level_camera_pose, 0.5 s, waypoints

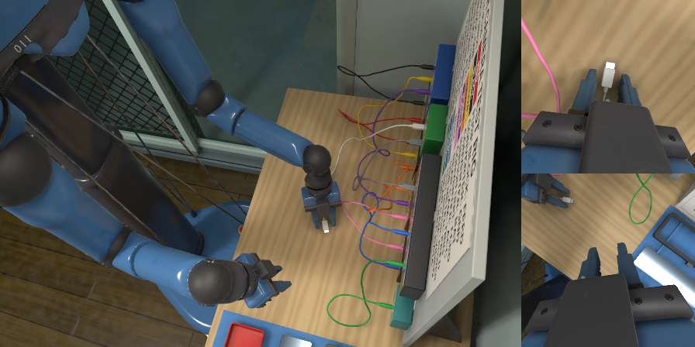R -108 912 238, 42 88 23, 49 0 -87, 28. L -5 1139 451, 4 94 -35, -99 0 -12, 34. Base. Camera 1156, -14 87 47, 99 16 0
R473728309542588523549500413028 L499785363504594465401500488034 B500500500

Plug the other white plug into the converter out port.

L499785363504594465401500488000
